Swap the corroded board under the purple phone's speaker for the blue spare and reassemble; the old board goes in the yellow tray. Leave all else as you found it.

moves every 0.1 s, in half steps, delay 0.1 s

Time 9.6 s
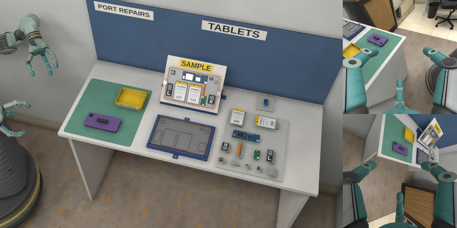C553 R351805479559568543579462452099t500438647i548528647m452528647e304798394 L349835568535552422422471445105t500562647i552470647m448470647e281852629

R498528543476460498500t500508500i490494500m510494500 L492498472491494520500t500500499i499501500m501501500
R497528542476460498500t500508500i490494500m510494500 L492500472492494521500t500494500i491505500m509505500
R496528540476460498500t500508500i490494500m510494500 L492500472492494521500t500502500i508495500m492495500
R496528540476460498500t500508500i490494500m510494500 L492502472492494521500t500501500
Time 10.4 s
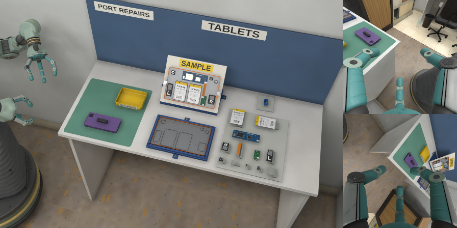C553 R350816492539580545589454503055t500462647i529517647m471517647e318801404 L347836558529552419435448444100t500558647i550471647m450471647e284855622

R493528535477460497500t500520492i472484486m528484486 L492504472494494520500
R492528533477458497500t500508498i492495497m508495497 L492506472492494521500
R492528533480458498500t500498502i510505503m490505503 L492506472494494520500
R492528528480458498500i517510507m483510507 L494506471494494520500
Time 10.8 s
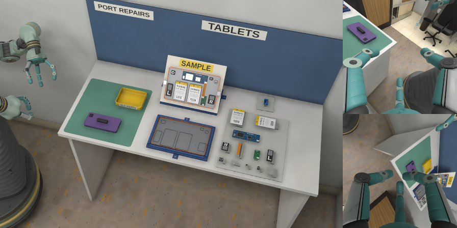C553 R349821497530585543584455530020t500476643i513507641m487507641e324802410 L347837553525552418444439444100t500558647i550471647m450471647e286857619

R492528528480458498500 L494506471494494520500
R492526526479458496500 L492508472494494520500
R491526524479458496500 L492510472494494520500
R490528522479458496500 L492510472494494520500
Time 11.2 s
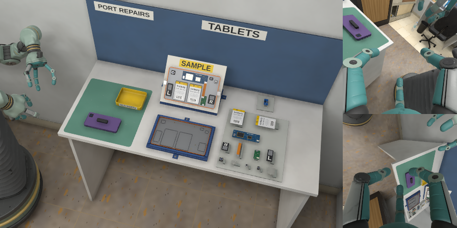C553 R348826501521590539574459554048t500468647i527516646m473516646e329803416 L346838548522552417454431445100t500558647i550471647m450471647e287858615

R492528521480458498500 L492510472494494520500
R491528520480458498500 L492510472495494522500
R494528518480458498500e525516538 L492512472495492522500
R493526516480458498500e524518537 L492512472495492522500
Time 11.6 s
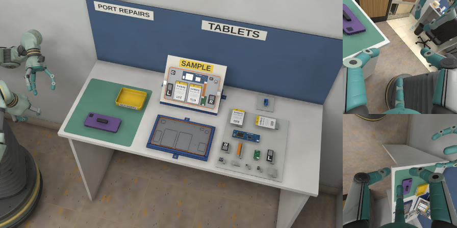C553 R347831504514593533558466574048t500468647i528516646m472516646e333805422 L345841543519551416465424445100t500558647i550471647m450471647e288860611

R494526513480458498500e523518538 L492514472494494520500
R495526510480458498500 L494514471495494519500
R495526508480458498500 L495514473496494521500e502512468
R496526505481458500500 L492514472496494521500
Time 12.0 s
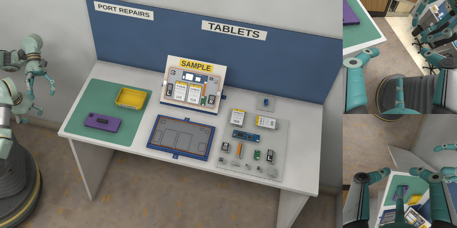C553 R346836506508597525537474589048t500468647i528516646m472516646e336807428 L344843538516551415476419447100t500558647i550471647m450471647e288862607

R498526504481458500500 L492516472496494521500
R500524500481458500500 L492516472496494521500
R502522499481458500500 L492516472496494521500
R502520496481458500500 L492516472496494521500
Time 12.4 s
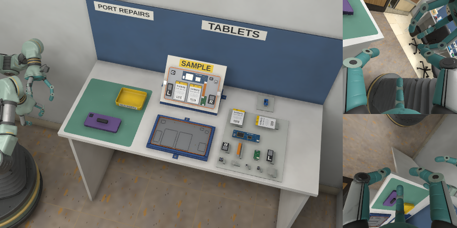C553 R346841506503599515515484598048t500468647i528516646m472516646e338808433 L343846534513551415488416448100t500558647i550471647m450471647e288864602

R503520493481460500500 L493516474495494519500
R502516492484464500500 L494516475496494516500
R504514491484470500500 L495514480498496515500
R505508492488476500500e506492513 L495510484498496513500
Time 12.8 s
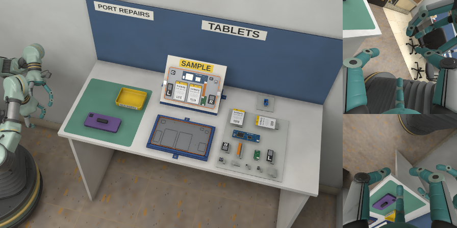C553 R347845505500600506492494600048t500468647i528516646m472516646e340808436 L343849529510550414499414450100t500558647i550471647m450471647e288866598

R503506493491482501500e503492510 L496506489499498510500
R502502496494488501500 L496504493499498505500
R499500498
hold
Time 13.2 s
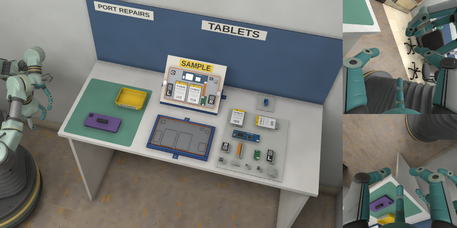C553 R348846503499600500482499598048t500468647i528516646m472516646e340806436 L342851527508550414505413450100t500558647i550471647m450471647e287867597

hold
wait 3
R497494502 L497496502
R495494503 L495494503
hold
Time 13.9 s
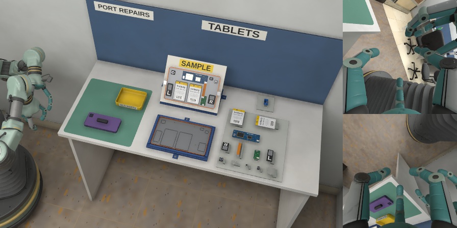C553 R348846503499600500482500598048t500468647i528516646m472516646e340806437 L342851527508550414505413450100t500558647i550471647m450471647e287867597

hold
hold
hold
B500499501
B500495505
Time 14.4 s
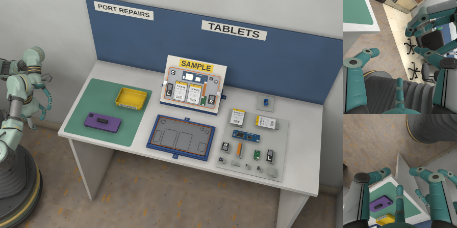C553 R347846503499600500482500598048t500468647i528516646m472516646e340806437 L342851527508550414505413450100t500558647i550471647m450471647e287867597

B501489510
B502482517
R500498496 L500498496 B502475523
B503468530
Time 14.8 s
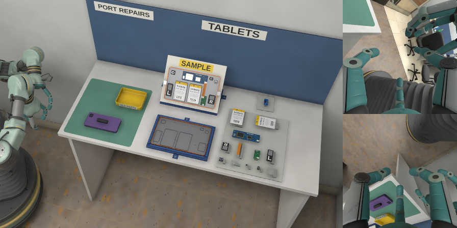C553 R350846503499600500478500597048t500468647i528516646m472516646e346806435 L344851526512550414507413451100t500558647i550471647m450471647e286867593

B504462535
B505456540
B505451545
B506446550
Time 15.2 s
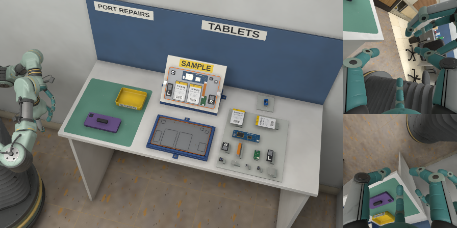C553 R358846500499600500467500594048t500468647i528516646m472516646e361806433 L349851523521550416512413452100t500558647i550471647m450471647e284867583

B506442555
B507438559
B508434562
B509431565
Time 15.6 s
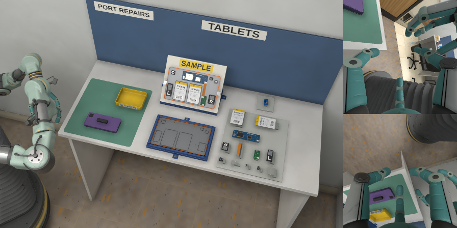C553 R370846498499600500452500588048t500468647i528516646m472516646e384806432 L357850519535550420520413454100t500558647i550471647m450471647e284867568

B509428568
B510426570
B510424571
B510423571
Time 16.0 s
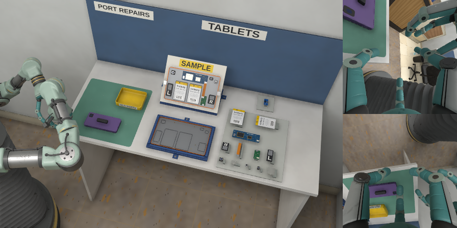C553 R385846498499600500436500577048t500468647i528516646m472516646e411806437 L368850516549550429528413459100t500558647i550471647m450471647e286867551

B510423572
B510424572
B510425571
B510426569
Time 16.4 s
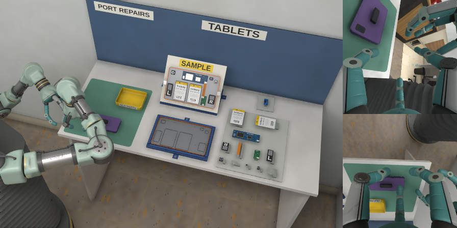C553 R399846502499600499422500563048t500468647i528516646m472516646e437806446 L380851516562550440536413465100t500558647i550471647m450471647e292867533

B509428568
B509430565
B508434562
R495496499502500499500 B508437558
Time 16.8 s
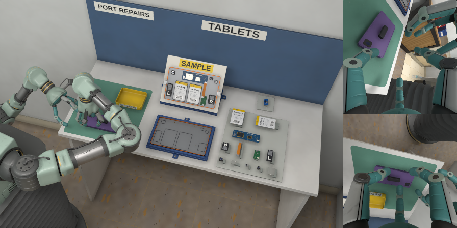C553 R412846507499600499412500548048t500468647i528516646m472516646e460806460 L390851517572550452542413473100t500558647i550471647m450471647e301867519

B507442555
B506446551
B505452546
R497496499 B504457540
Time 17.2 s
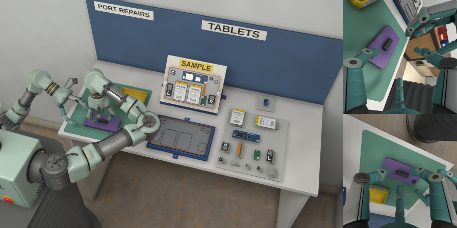C553 R421846513500600500406500534048t500468647i528516646m472516646e475806473 L398851520578550463545413479100t500558647i550471647m450471647e310867509

B504463535
B503469529
B502475523
B501481517
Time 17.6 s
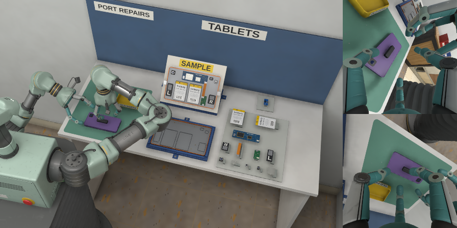C553 R426846518500600500403500526048t500468647i528516646m472516646e483806482 L403851523581550470547413483100t500558647i550471647m450471647e315867503

B501488511
hold
hold
hold
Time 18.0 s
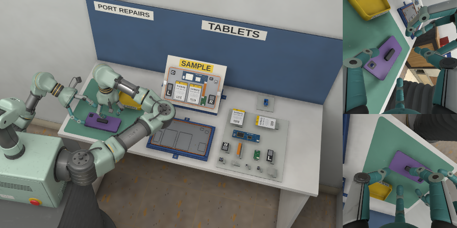C553 R427846518500600500403500524048t500468647i528516646m472516646e485806484 L404851523582550472547413484100t500558647i550471647m450471647e317867502

hold
hold
hold
hold
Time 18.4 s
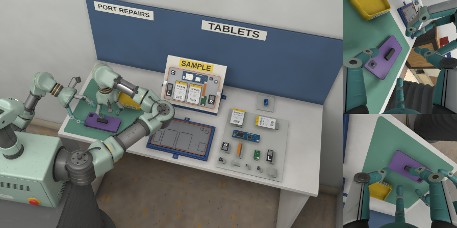C553 R427846518500600500403500524048t500468647i528516646m472516646e485806484 L403851523582550472547413484100t500558647i550471647m450471647e317867502

hold
hold
R491500501 L508500498
R487504501 L520504495
R480510502 L540510492
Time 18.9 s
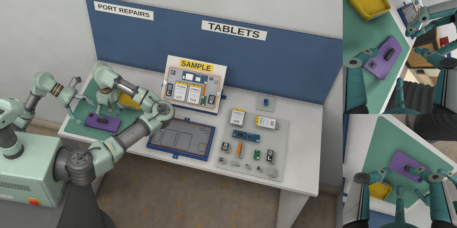C553 R427846519500600500403500524048t500468647i528516646m472516646e485806484 L405851523582550472547413484100t500558647i550471647m450471647e318867502

R479510503 L552514490
R479510503 L554520489
R480508502 L548526490
R484506500 L533528492
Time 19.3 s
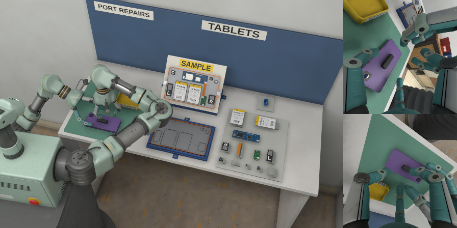C553 R424848519500600500403500524048t500468647i528516646m472516646e482808486 L413854522582550472547413484100t500558647i550471647m450471647e324867501

L519528496e517510485
L507528496e510512485
L501528497
L499526498
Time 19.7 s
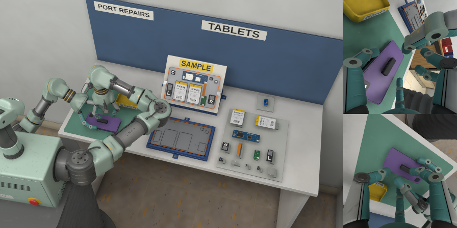C553 R422849520500600500403500524048t500468647i528516646m472516646e482808487 L416859521582550472547413484100t500558647i550471647m450471647e325869498

L499524498t500494500i497502500m503502500
L497520499t500486500i491506500m509506500
L497516499i491506500m509506500
L497512499i490506500m510506500
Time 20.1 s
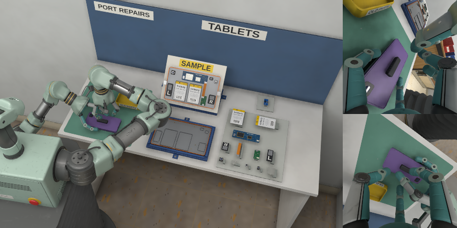C553 R422849520500600500403500524048t500468647i528516646m472516646e482808487 L416863521582550472547413484083t500547647i544475647m455475647e325871496

L499510498t500496500i501499500m499499500
L498512497t500496500
L498512497500502500500t500495500
L496514498t500495499i492502499m508502499
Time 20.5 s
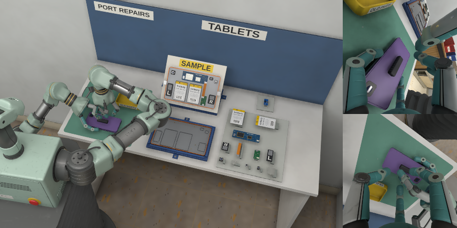C553 R422849519500600500403500524048t500468647i528516646m472516646e482808487 L416865521582550472547413483078t500542647i545478647m455478647e324871496

L497516499t500480494i471513493m529513493
L497516499t500465484i451523477m549523477
L497514499t500459476i441527461m559526461
L496510498t500517506i494497501m506497501
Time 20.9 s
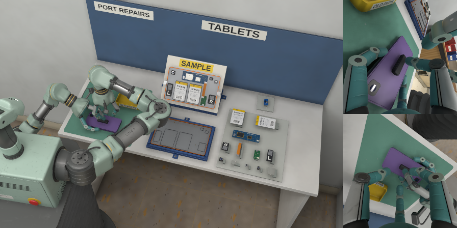C553 R423849520500600500403500524048t500468647i528516646m472516646e482808487 L415868521582550471547413483049t500512635i542491645m458491645e324872495

L495508499t500530512i492492502m507492502
L493510500t500535511i491491502m509491502
L491516501t500513503i489490502m510490502
L492520502t500500499i487489501m511489501
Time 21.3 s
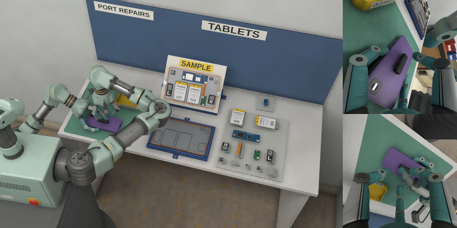C553 R423849519500600500403500524048t500468647i528516646m472516646e482808487 L415868521582549471546413483072t500545648i544490646m458491646e323872495

L492522502t500495499i485488501m512487501
L492522502i484486500m513485500
Lt500498500i483485500m515483501
Li481483499m516482500
L494522501i480482499m517480500
Li479481498m518479499
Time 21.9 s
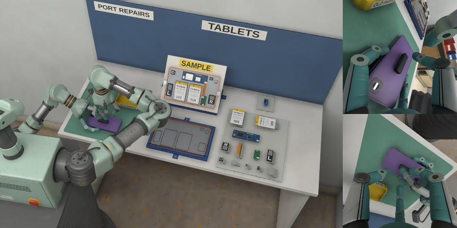C553 R423849519500600500403500524048t500468647i528516646m472516646e482808487 L415868521582549471546413483068t500539647i543491646m458492646e323872495

Li477480498m519478499
Li476479498m520477499
Li475478497m521475498
R498498501 Li473477497m522474498
R499498503 Li472476496m523473497
Li471475496m525472497
Li470474495m526470496
Li469473495
Li469474495m527470496
R497498499 Li468474495
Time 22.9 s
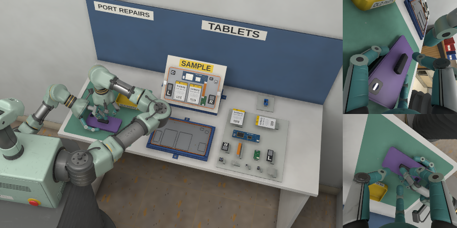C553 R423849520500600500403500524048t500468647i528516646m472516646e482808487 L415868521582549471546413483068t500539647i543491646m457492646e323872495

R491510501499502498500 Lm527471496
R480532502499506498500 Li467475494
R473552505499508498500 Lm528471496
R471560506
R477556505e481556507 Li466475494
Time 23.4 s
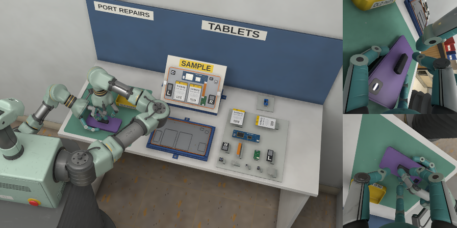C553 R420854520500600499404501527048t500468647i528516646m472516646e479813489 L415868521582549471546413483068t500539647i543491646m457492646e323872495

R483548503 Lm529472496
R489540502 Li466476494
R494530501 Li465476494
R497520499t500506500i496498500m504498500 Lm530472496
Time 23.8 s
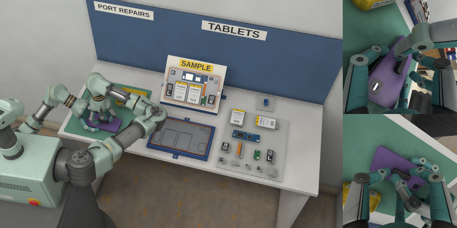C553 R417863521500600499404501528048t500468647i528516646m472516646e477820489 L415868521582549471546413483068t500539647i543491646m457492646e323872495

R497512499
R497506499t500506500i496498500m504498500 Li464477493
Rt500500499i496498500m504498500 Lm530473495
Rt500500499i496498500m504498500 Lm531473495
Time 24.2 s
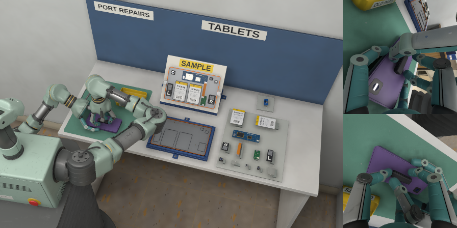C553 R417865521500600500404501528039t500472647i524514646m476514646e477822489 L415868521582549471546413483068t500539647i543491646m457492646e323872495

Ri496497500m504497500 Li463477493
Ri496497500m504497500 Li463478493
Rt500501500i496497500m504497500
Rt500501500i496498500m504498500 Li462478493m532473495
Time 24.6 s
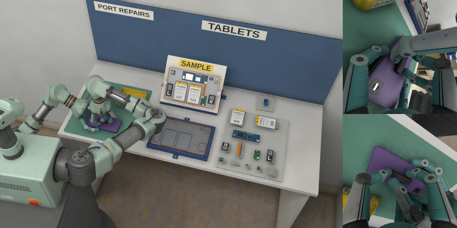C553 R417865521500600500404501528033t500471647i519511646m481511646e477822489 L415868521582549471546413483068t500539647i543491646m457492646e323872495

Ri496498500m504498500
Rt500501500i496498500m504498500 Li462478492m532474494
Ri496498500m504498500 Li462479492
Ri496497500m504497500 Li461479492m533474494
